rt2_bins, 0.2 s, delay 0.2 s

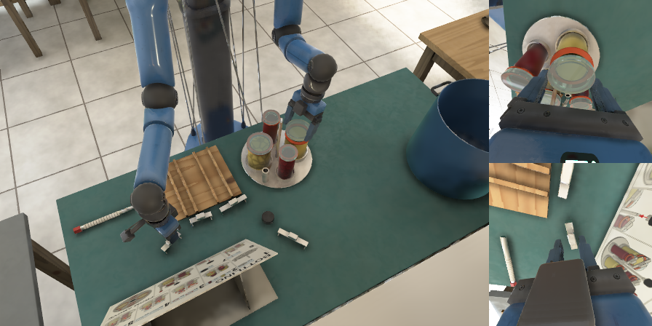R 532 -403 74, -1 3 -100, 92 40 1, 32. L 408 90 146, 7 -25 -97, 96 26 0, 82. Base. Camera 972 -371 1013, -50 24 -83, 44 90 0

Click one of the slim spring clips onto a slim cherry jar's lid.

0 128 128 128 128 128 128 168 128 128 128 128 128 128 58 128 128 128
